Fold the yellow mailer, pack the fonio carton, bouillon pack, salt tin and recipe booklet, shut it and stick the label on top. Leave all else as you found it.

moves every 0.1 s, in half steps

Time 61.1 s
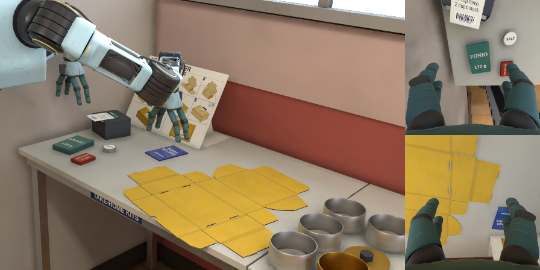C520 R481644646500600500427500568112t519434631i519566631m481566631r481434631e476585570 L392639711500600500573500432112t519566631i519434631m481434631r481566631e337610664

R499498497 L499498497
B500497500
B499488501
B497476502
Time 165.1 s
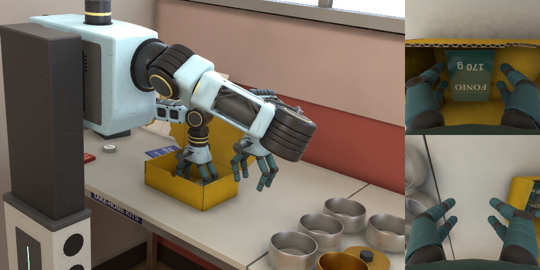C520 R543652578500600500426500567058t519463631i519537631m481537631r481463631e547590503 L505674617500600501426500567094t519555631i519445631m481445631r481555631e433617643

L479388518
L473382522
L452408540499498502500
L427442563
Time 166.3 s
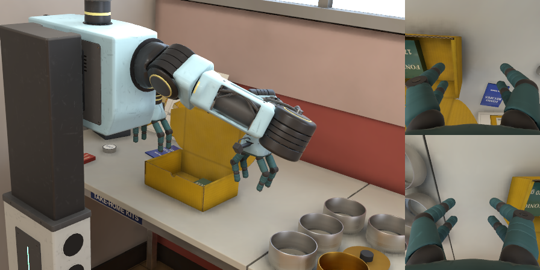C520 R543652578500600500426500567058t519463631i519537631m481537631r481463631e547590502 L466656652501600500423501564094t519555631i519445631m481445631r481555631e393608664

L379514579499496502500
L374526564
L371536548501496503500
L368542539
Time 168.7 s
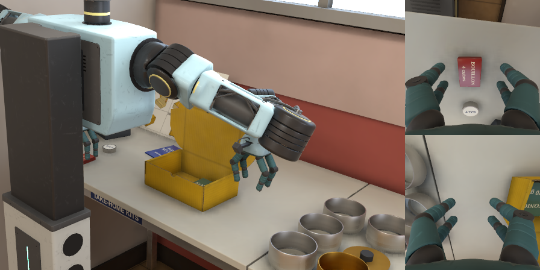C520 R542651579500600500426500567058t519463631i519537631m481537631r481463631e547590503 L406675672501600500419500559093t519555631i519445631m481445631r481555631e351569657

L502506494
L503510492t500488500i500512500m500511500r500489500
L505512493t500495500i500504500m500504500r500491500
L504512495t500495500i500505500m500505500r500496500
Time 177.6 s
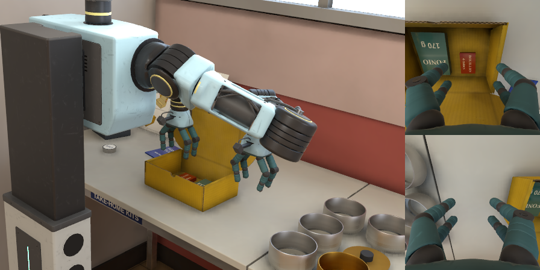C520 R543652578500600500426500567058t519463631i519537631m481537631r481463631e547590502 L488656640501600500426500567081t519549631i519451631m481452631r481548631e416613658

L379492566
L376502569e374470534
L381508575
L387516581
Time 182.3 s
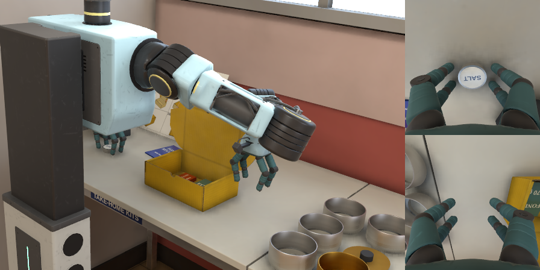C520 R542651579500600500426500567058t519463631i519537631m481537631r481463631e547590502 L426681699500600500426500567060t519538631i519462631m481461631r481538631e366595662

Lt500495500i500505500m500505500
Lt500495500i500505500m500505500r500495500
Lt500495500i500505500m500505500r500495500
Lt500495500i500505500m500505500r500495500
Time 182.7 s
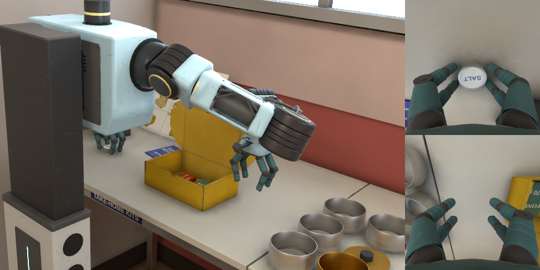C520 R542651579500600500426500567058t519463631i519537631m481537631r481463631e547590502 L426681698500600500426500567048t519532631i519467631m481467631r481532631e366595662

Lt500495500i500505500m500505500r500495500
Lt500495500i500505500m500506500r500495500
Lt500495500i500506500m500506500r500494500
Lt500495500i500506500m500506500r500494500
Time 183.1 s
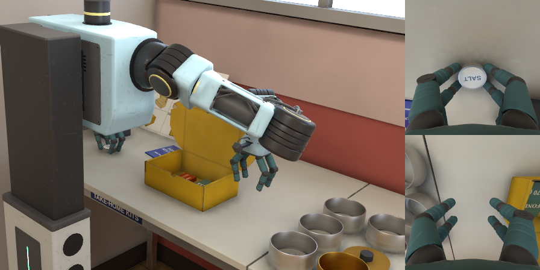C520 R542651579500600500426500567058t519463631i519537631m481537631r481463631e547590502 L426681698500600500426500567037t519526631i519473632m481473632r481527631e366595662

Lt500495500i500506500m500506500r500494500
Lt500499500i500503500m500501500r500497500
Lt500497499i500506498m500506498r500494498
Lt500494498i500510497m500510497r500491497
Li500509497
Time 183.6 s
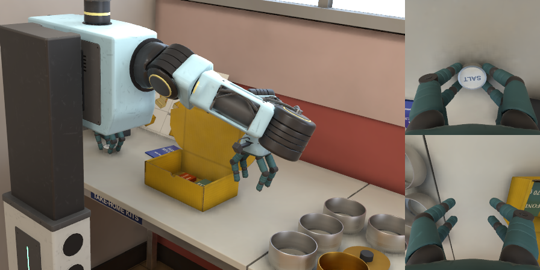C520 R542651579500600500426500567058t519463631i519537631m481537631r481463631e547590502 L426681698500600500426500567032t519524631i519475631m481475631r481524631e366595662

hold
hold
L499482497
L501464498
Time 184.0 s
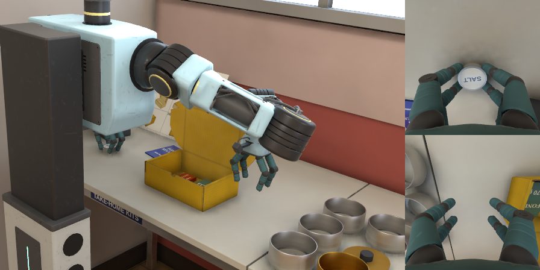C520 R542651579500600500426500567058t519463631i519537631m481537631r481463631e547590502 L426681698500600500426500567030t519523631i519476631m481476631r481523631e366595662

L504432495
L510410484
L532410458
L555426428
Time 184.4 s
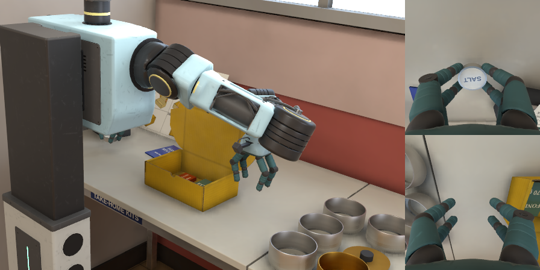C520 R542651579500600500426500567058t519463631i519537631m481537631r481463631e547590502 L428669696500600501426500567030t519523631i519476631m481476631r481523631e363590662

L573446405
L584458392
L588466387
L589468385
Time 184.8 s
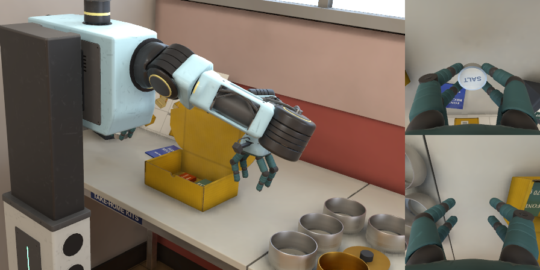C520 R542651579500600500426500567058t519463631i519537631m481537631r481463631e547590503 L441661681500600501426500567030t519523631i519476631m481476631r481523631e367593663

L589470385e568548511
L589470385
L589476385
L591482386
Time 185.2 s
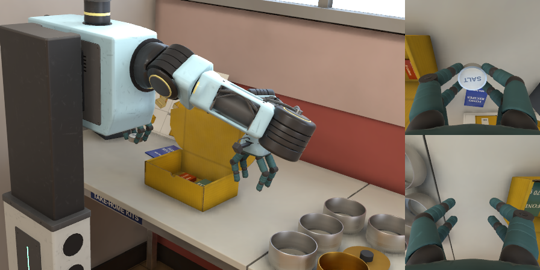C520 R542651579500600500426500567058t519463631i519537631m481537631r481463631e547590503 L455657662500600501426500567030t519523631i519476631m481476631r481523631e379601665

L591488386
L591494386
L592496384
L589502385
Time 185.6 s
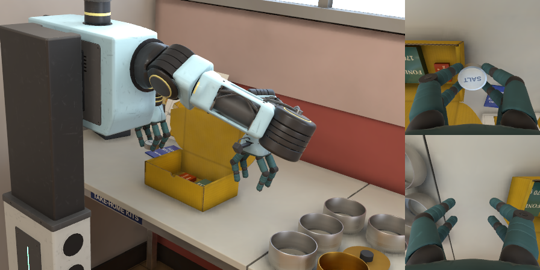C520 R543651579500600500426500567058t519463631i519537631m481537631r481463631e547590503 L470656644500600500426499567030t519523631i519476631m481476631r481523631e397610662

L584514392
L573532405
L548560434
L525584464
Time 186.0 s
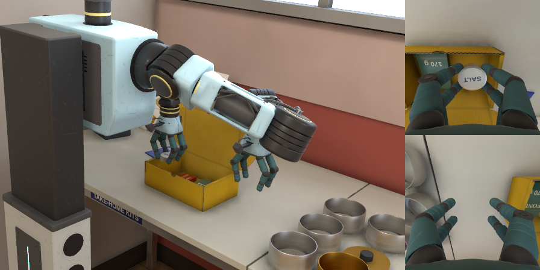C520 R543652578500600500426500567058t519463631i519537631m481537631r481463631e547590503 L483660628499600500426499567030t519523631i519476631m481476631r481523631e413616656

L507600487
L499602497
L496586501
L495566502
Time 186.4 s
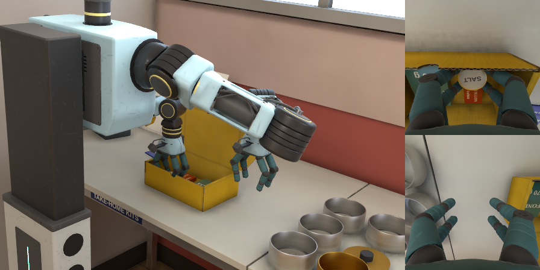C520 R543651578500600500426500567058t519463631i519537631m481537631r481463631e547590503 L485675627500600500426500567030t519523631i519476631m481476631r481523631e413620652

L495538502
hold
L496506501
hold
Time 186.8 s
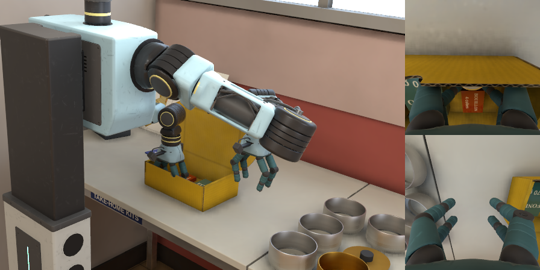C520 R543652578500600500426500567058t519463631i519537631m481537631r481463631e547590502 L484680627500600500426500567030t519523631i519476631m481476631r481523631e412621651

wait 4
L496498501
hold
hold
hold
L497500501t500497499i500505499m500506499r500494499
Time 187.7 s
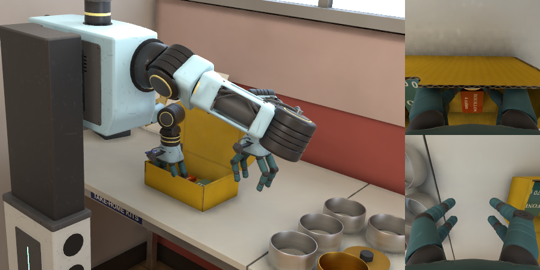C520 R543652578500600500426500567058t519463631i519537631m481537631r481463631e547590502 L484680627500600500426500567031t519523631i519476631m481476631r481524631e411621651

Lt500499500i500502500m500502500r500498500
L497498501t500501500i500499500m500499500r500501500
Lt500503500i500497500m500497500r500503500
Lt500505500i500495500m500495500r500505500
Lt500518500i500482500m500483500r500518500
Lt500527500i500473500m500473500r500527500
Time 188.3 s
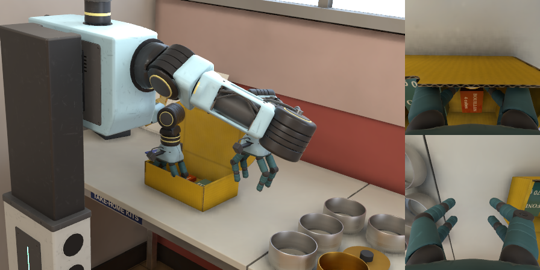C520 R543652578500600500426500567058t519463631i519537631m481537631r481463631e547590502 L484680627500600500426500567045t519531631i519470631m481469631r481530631e411621651

Lt500526500i500472500m500472500r500528500
Lt500517499m500481499
Lt500510499
Lt499507499m500494499
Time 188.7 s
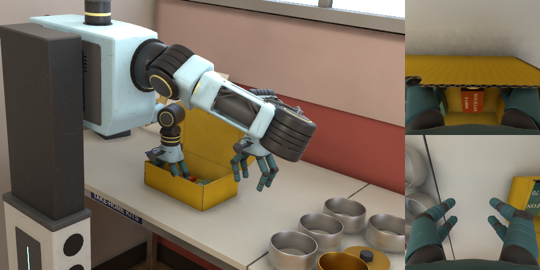C520 R543652578500600500426500567058t519463631i519537631m481537631r481463631e547590502 L484680627500600500426500567097t519556631i519443631m481444632r481556632e411621651

hold
L498496499m500496499
L499484497
L502464494m500497499
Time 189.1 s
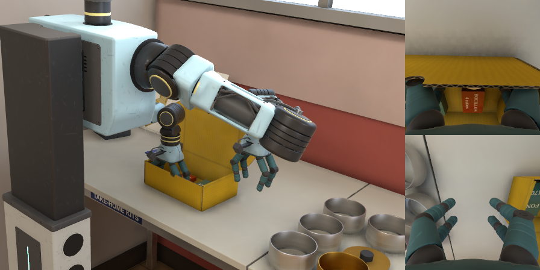C520 R543652578500600500426500567058t519463631i519537631m481537631r481463631e547590502 L484680627500600500426500567101t518559631i519442631m481442631r481558631e412621651

L510434491
L515408486t501501500
L509386493t501499501m500499500
L495382507t500497501m500501501e519462532
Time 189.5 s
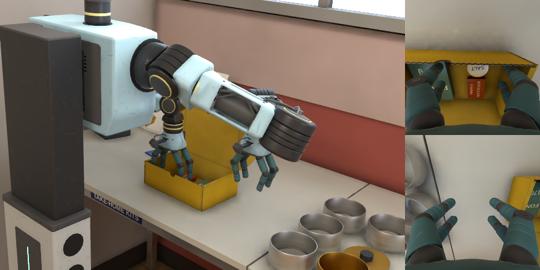C520 R543652578500600500426500567058t519463631i519537631m481537631r481463631e547590502 L486667625500600500426500567103t519561631i519442631m481440631r481558631e415619653

L470408544500502500500e484450552
L444444580500504500500e445450559
L427476606499506502500m500501500e413454556
L417492617499506502500
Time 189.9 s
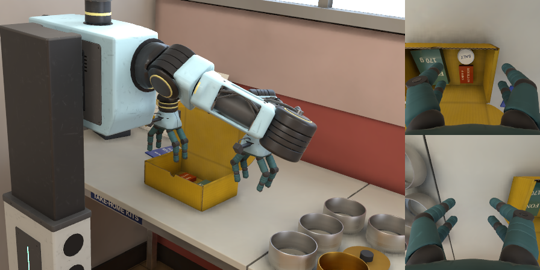C520 R543652578500600500426500567058t519463631i519537631m481537631r481463631e547590503 L480655635501600500427500568100t518558631i519442631m481441631r481558631e408611661

L415498621499506502500
L415500621500506500500
L417500622502506501500
L419500622502506501500
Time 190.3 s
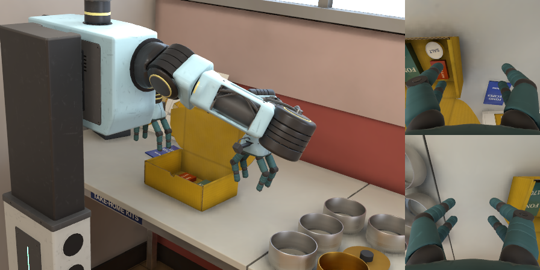C520 R542652578500600500426500567058t519463631i519537631m481537631r481463631e547590502 L468655652501600499429501570100t518558631i519442631m481442631r481558631e391604666

L425504624502506501500
L437512624502508501500
L474530618502508501500
L517550610502508501500
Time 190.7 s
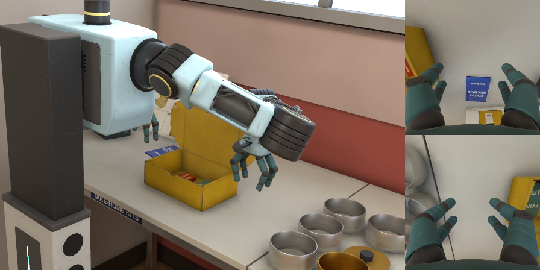C520 R542651578500600500426500567058t519463631i519537631m481537631r481463631e547590502 L456657675500600500432500574100t518558631i519442631m481442631r481558631e380597667

L555566598500506500500
L577574588502506501500
L585578583502506501500
L584574576504506499500
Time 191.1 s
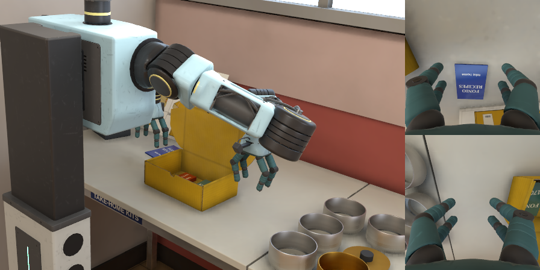C520 R543652579500600500426500567058t519463631i519537631m481537631r481463631e547590502 L466669690500600499435501576100t518558631i519442631m481442631r481558631e394602668

L562552553503506499500
L535528527
hold
hold
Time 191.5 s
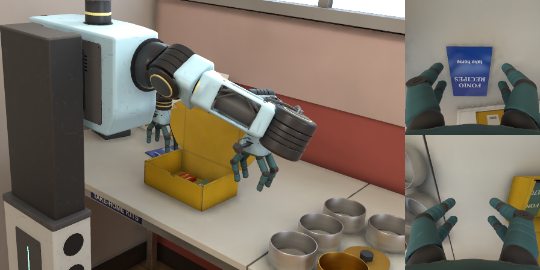C520 R543652579500600500426500567058t519463631i519537631m481537631r481463631e547590502 L474675697500600499437500578100t518558631i519442631m481442631r481558631e406604666

hold
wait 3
L501500498
hold
hold
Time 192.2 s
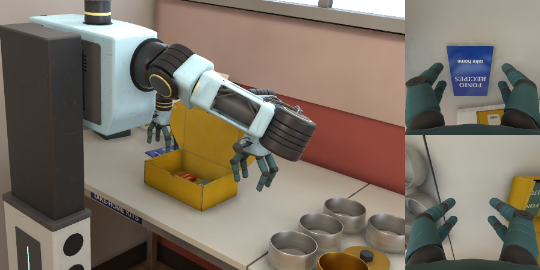C520 R542651579500600500426500567058t519463631i519537631m481537631r481463631e547590502 L474675697500600500437500578100t518558631i519442631m481442631r481558631e406604666

hold
L501502498
L501506498
L501510496
L502512494
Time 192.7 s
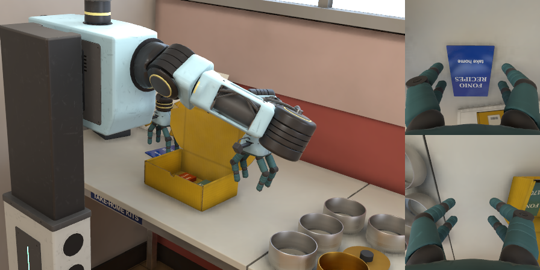C520 R542651578500600500426500567058t519463631i519537631m481537631r481463631e547590502 L475676697500600500437500578100t518558631i519442631m481442631r481558631e407605666

L500512494
L499512496
L499514497500498500500
L499514497
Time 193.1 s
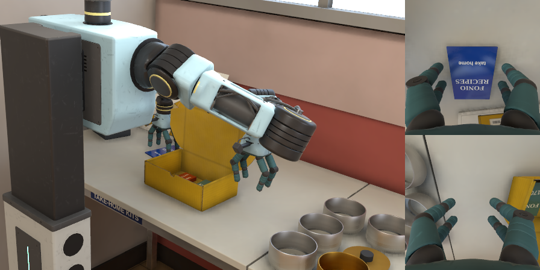C520 R542651578500600500426500567058t519463631i519537631m481537631r481463631e547590502 L475679697500600500437500578100t518558631i519442631m481442631r481558631e407606665

L499514497
L499514497
L498512499
L498510499
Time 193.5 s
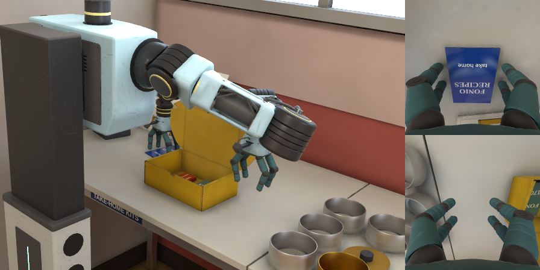C520 R543651578500600500426500567058t519463631i519537631m481537631r481463631e547590502 L475681696500600500436500577100t518558631i519442631m481442631r481558631e408606665

L498508499
L498508499
hold
L498498499
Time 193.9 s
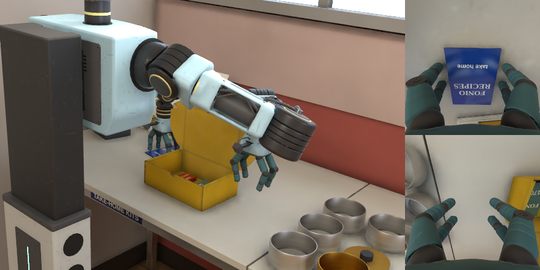C520 R542651578500600500426500567058t519463631i519537631m481537631r481463631e547590502 L475682696500600500436500577100t518558631i519442631m481442631r481558631e409607665

hold
hold
L498500499
Lt501499500m500501500
hold
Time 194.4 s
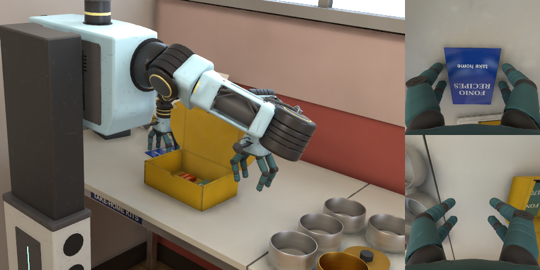C520 R542651578500600500426500567058t519463631i519537631m481537631r481463631e547590502 L475682696500600500436500577100t519558631i519442631m481442631r481558631e408607665

Lt501497500i500503500m500503500r500497500
Lt500496500i500505500m500505500r500495500
Lt500496500
Lt499496500i500505500m500505500r500495500
Lt500496500i500505500m500505500r500495500
Lt500496500i500505500m500505500r500495500
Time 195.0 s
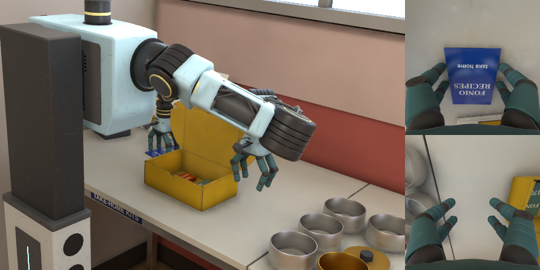C520 R542651578500600500426500567058t519463631i519537631m481537631r481463631e547590502 L475682696500600500436500577089t519553631i519448631m481448631r481553631e408607665

Lt500495500i500505500m500505500r500495500
Lt500499500i500502500m500502500r500498500
Lt500496501i500507501m500507501r500493501
Lt500494501i500510501m500510501r500490501
Lr500491501
L498500499
Li500508501r500491501
L498498499
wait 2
L498496499
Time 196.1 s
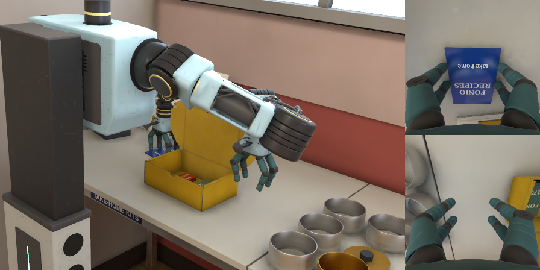C520 R543651578500600500426500567058t519463631i519537631m481537631r481463631e547590502 L475681696500600500436500577084t519550631i519450631m481450631r481550631e408606665

hold
hold
L498500499t500495500i500509500m500508500r500491500
Lt500494500i500510500m500509500r500490500
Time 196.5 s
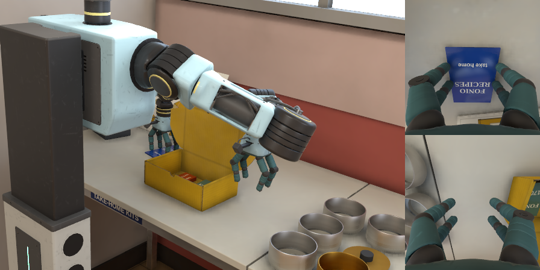C520 R542651578500600500426500567058t519463631i519537631m481537631r481463631e547590502 L475681697500600500436500577077t519547632i519454632m481456632r481546632e408606665

Lt500492500i500511500m500510500r500489500
Lt500491499i500511499m500511499r500489499
hold
hold
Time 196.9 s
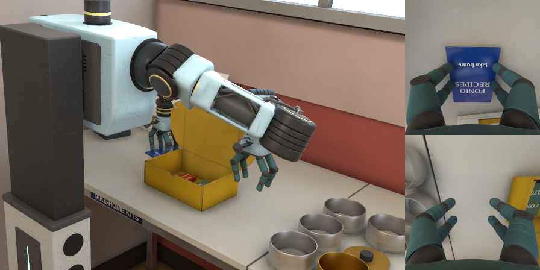C520 R543652578500600500426500567058t519463631i519537631m481537631r481463631e547590502 L475681697500600500436500577066t519542631i519459632m481459631r481541631e408606665

hold
L498492499
L498478499
L499452497
L494428494
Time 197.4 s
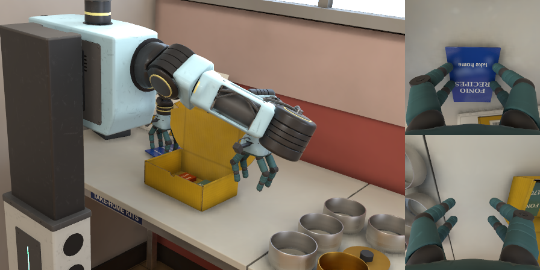C520 R543652579500600500426500567058t519463631i519537631m481537631r481463631e547590502 L475678697500600500436500577066t519542631i519459631m481459631r481541631e407605666

L473416480
L449418465500498500500
L419432446
L399448431500496500500
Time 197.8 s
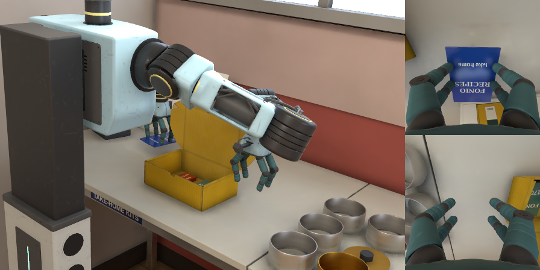C520 R543652578500600500426500567058t519463631i519537631m481537631r481463631e547590502 L469665692500600501436500577066t519542631i519459631m481459631r481541631e397602668

L387462422
L382466419497496501500
L384470413497496501500
L396470409497496501500
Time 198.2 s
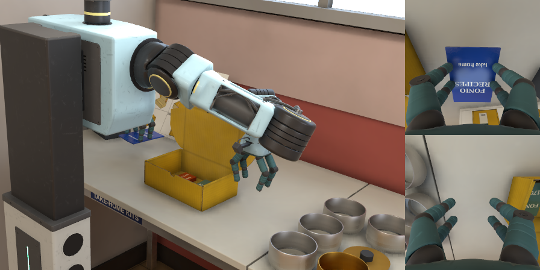C520 R542651579500600500426500567058t519463631i519537631m481537631r481463631e547590502 L454660682501600501434500575066t519542631i519459631m481459631r481541631e376596666

L444476400497496501500
L501482394497494501500
L555490396
L590496400497494501500e593566507
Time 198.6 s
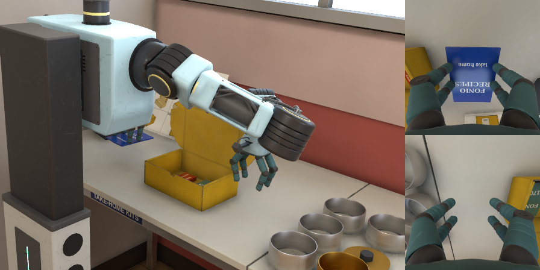C520 R542651578500600500426500567058t519463631i519537631m481537631r481463631e547590503 L448656664501600501432500573066t519542631i519459631m481459631r481541631e371595665

L605498405
L611498407500496500500
L610498409500496500500
L610498409
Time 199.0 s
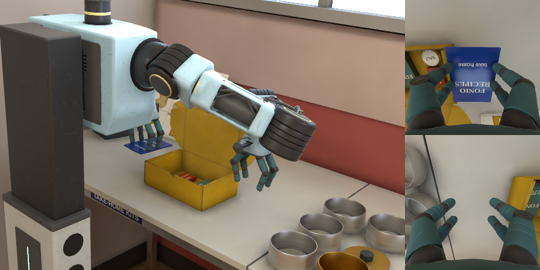C520 R543651579500600500426500567058t519463631i519537631m481537631r481463631e547590503 L465656649500600500430499572066t519542631i519459631m481459631r481541631e390606665

L610498409499496497500
L611498407499496497500
L611498407501496498500
L610498409501496498500
